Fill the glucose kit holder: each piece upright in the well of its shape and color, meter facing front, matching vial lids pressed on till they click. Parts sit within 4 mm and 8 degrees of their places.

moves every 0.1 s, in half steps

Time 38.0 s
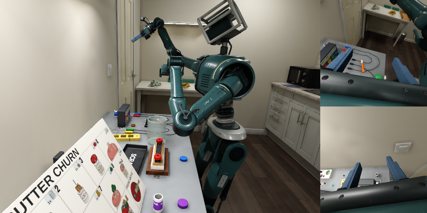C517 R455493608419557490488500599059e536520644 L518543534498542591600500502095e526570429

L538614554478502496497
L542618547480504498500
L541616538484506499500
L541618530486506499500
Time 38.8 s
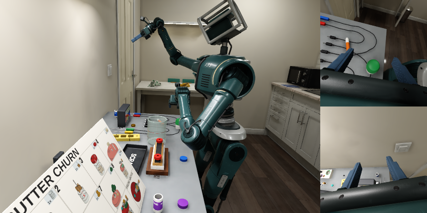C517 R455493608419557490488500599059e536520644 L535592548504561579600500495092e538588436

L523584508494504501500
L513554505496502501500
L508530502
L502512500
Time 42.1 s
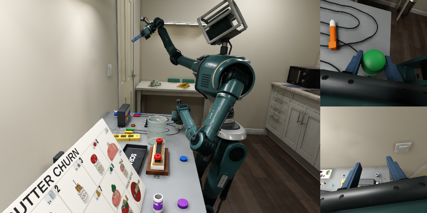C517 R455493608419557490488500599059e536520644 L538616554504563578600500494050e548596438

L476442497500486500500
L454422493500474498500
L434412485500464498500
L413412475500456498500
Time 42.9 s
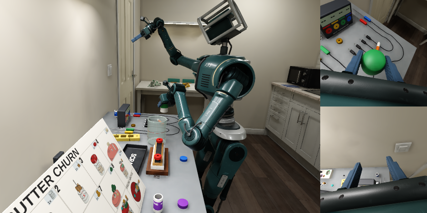C517 R455493608419557490488500599059e536520644 L507586542467563570589497545050e540592442

L388464428500454498500
L389474422500456500500
L388478417500458500500
L388486413502458500500
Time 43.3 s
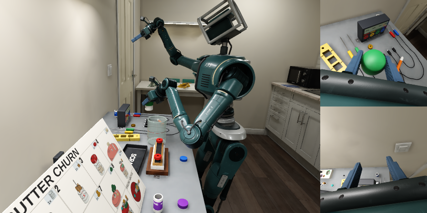C517 R455493608419557490488500599059e536520644 L483580526447563556570496571050e536588438

L393492410502460500500
L395500409500462500500
L396504407500462500500
L400510407500462502500
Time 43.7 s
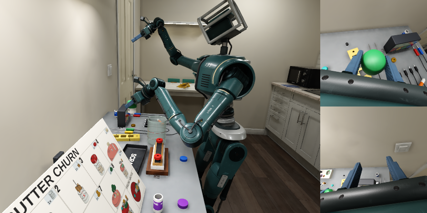C517 R455493608419557490488500599059e536520644 L461580507433563540547495588050e535585434

L402514404498462502500
L404520404498464502500
L407526403498466502500
L407530403498466502500
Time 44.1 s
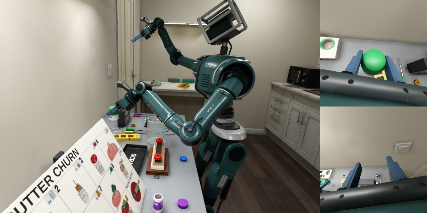C517 R455493608419557490488500599059e536520644 L440584486425563520522496597050e533582433

L411534401498466500500
L415538404498468502500
L417544403498468502500e476470497
L422550406498468502500e466450485
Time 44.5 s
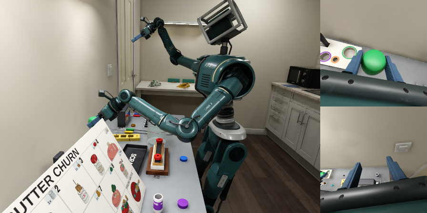C517 R455493608419557490488500599059e536520644 L422592466422563500498497600050e529578434

L428552407496470499500e462440487
L440552421496476499500e465450499
L455546438498482500500e470460508
L472534464498490500500e482476511
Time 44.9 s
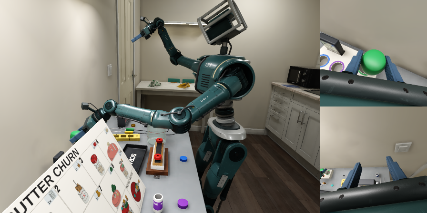C517 R455493608419557490488500599059e536520643 L409603448424563485480499598050e522568434

L487520483498494502500e489486506
L496510497e495496503
L498504498500500500500
L500502500
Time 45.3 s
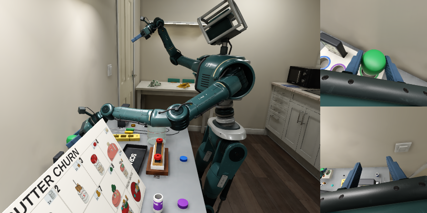C517 R455493608419557490488500599059e536520643 L407606446424563482477500597050e521566434

hold
hold
L502504502500500498500
L504510503e498496498
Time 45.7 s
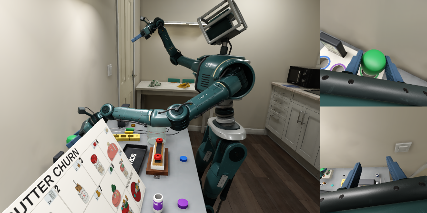C517 R455493608419557490488500599059e536520644 L407606446425563482477500597050e520566435

L504512503502500498500e499492496
L504510501502500498500e499492494
L504510503503500496500
L504512503
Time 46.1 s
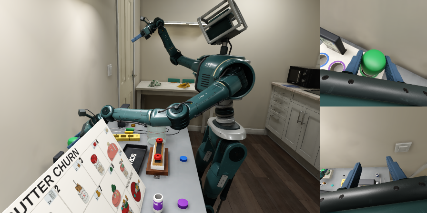C517 R455493608419557490488500599059e536520644 L408608446426565483477499597050e520565434

L502510502
L502510500
L500510500
L500512500
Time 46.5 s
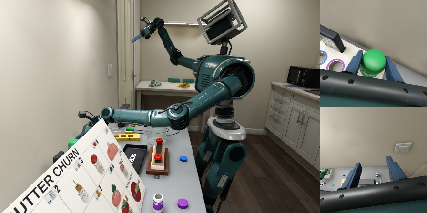C517 R455493608419557490488500599059e536520644 L408610447426565483477499597050e520566434

L500512500
L500512500
L500512500
L500512500
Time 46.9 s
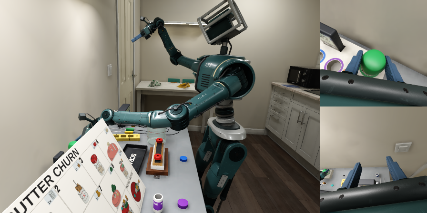C517 R455493608419557490488500599059e536520644 L408613447426565483477499597050e520566435

L502512500
L502512500
L500512502
L500512502
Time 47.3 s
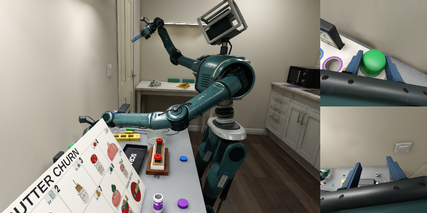C517 R455493608419557490488500599059e536520644 L408616447426565483477499597050e520567436

L500510500
L502510500
hold
hold
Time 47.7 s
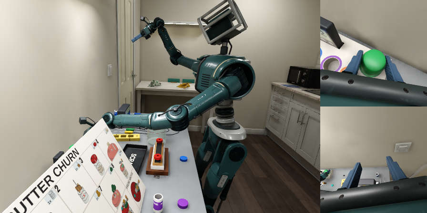C517 R455493608419557490488500599059e536520644 L408617447425564483477499597050e520568437

hold
R488506498500492500500 L500506500500500498510
R476516495500484500504 L500504500500500498508
R455536489500470500500
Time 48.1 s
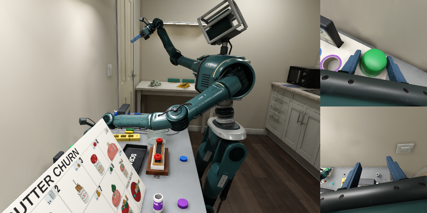C517 R452495608419557486483500598062e536521643 L409618447426565483477499597058e520568437

R440556484500458500503 L500494500
R432582483500454500500 L504492501
R436600482498458500500 L506486501
R448614482498464500500 L514472503
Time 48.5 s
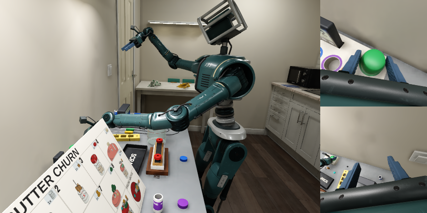C517 R439511604428558462453501588065e533529642 L409616447426565483477499597058e521568436

R461620482498468500500 L522456504
R470626484500472500500 L527442505500502500500
R476628485500476500500 L533430506500504500500
R482630488500480500500 L539416508500510502500
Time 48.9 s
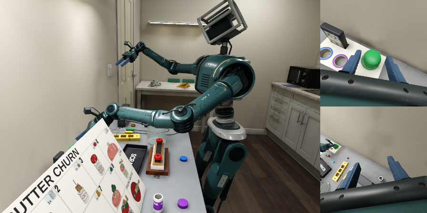C517 R432537600438558447436502577065e532540641 L415604448426565484478499598058e524566427

R486630489500482500500 L549408509500516502500
R488630490500482500500 L561404514500522502500
R489630492500482500500 L572404516500526502500
R491630492502484500500 L586414517501530504500
